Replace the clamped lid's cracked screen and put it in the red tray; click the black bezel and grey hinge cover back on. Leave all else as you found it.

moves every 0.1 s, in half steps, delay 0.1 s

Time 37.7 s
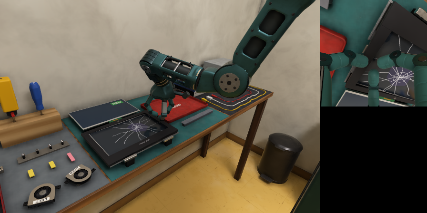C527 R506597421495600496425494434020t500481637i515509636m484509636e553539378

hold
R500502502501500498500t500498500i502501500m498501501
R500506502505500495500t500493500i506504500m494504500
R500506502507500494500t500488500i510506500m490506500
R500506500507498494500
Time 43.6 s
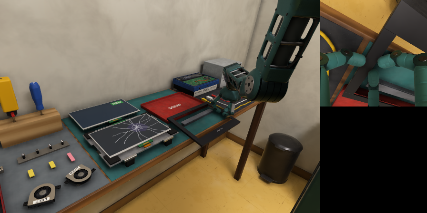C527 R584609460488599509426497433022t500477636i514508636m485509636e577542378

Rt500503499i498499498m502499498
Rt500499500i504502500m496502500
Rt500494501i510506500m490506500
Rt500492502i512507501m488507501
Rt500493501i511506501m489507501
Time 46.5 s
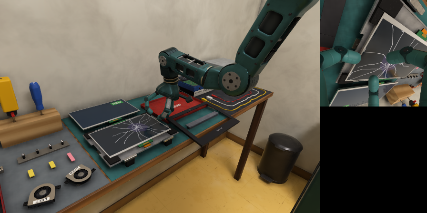C527 R503597421466588469435453440046t500469636i527516636m473516636e559539382

R497520497
R494536493
R489530490
R487510489499502502500
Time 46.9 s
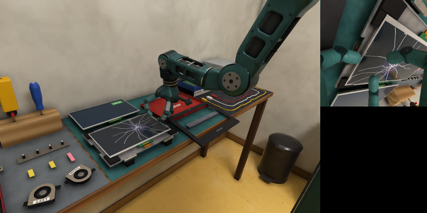C527 R502602420466588468435453440046t500469636i527516636m473516636e558539382

R490490492495502505500
R495468495490500511500
R495446495484498518500
R494430493477500526500t500504499
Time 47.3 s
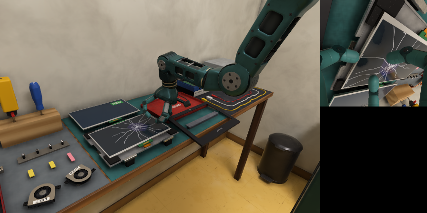C527 R501600419463586466436450442048t500466637i527516636m473516636e559539382

R490426492474500529500
R487428489473498531500t500507499
R481436482473498531500t500507499
R474448477473498531500t500507500
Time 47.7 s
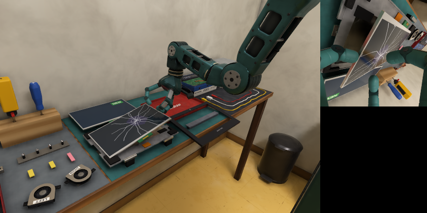C527 R500583418446569452448428454048t500466636i527516636m473516636e561539386

R459472467474498529500t500506501
R446498455479498524500
R433516446482498521500
R426526440483498516500t500492515
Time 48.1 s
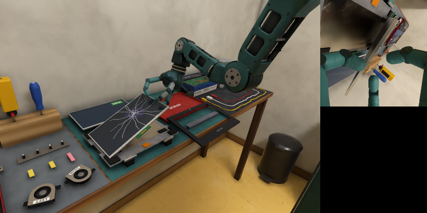C527 R497577415436552443462415465038t500482621i527516636m473516636e562539386

R437524453488500511500t500491509
R471508480494502508500t500494504
R498500499t500495502
R509496504
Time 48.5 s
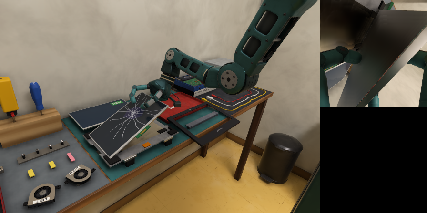C527 R485581406433543439468410472046t500468639i527516636m473516636e560539385

Rt500499500
Rt500501499
Rt500502498
Rt500503498
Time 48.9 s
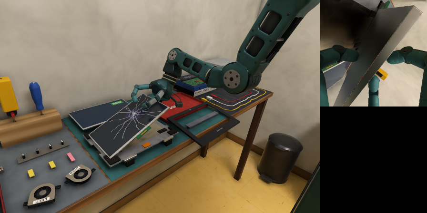C527 R486580407433542439469409472048t500466639i527516636m473516636e561539385

R500500498t500503498
Rt500503498
hold
Rt500502498
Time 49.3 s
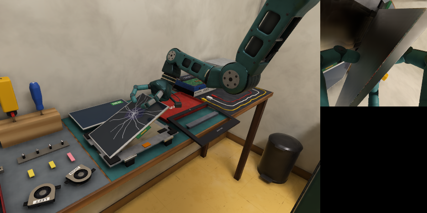C527 R486580406433542439469409472047t500468637i527516636m473516636e561539385

hold
hold
hold
Rt500499501i496498500m504498500
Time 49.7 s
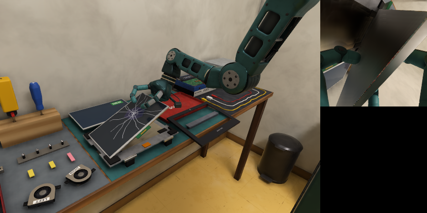C527 R486581406433542439468409472046t500469636i527516636m473516636e561539385

hold
Rt500499501i496498500m504498500
Ri496498500m504498500
Ri496498500m504498500
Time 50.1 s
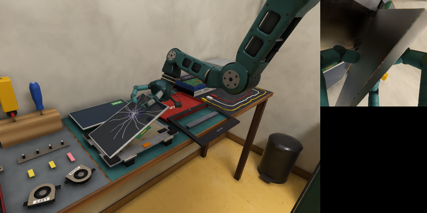C527 R486581406433542439468409472042t500467637i523513636m476514636e561539385

Ri496498500m504498500
Ri496498500m504498500
Ri496498500m504498500
Ri496498500m504498500
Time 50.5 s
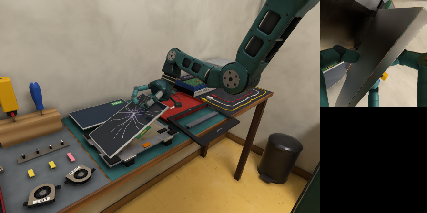C527 R486581406433542439468409472035t500467638i519511636m481511636e561539385

Ri496498500m504498500
Ri496498500m504497500
Ri496498500m504497500
Ri496497500m504497500
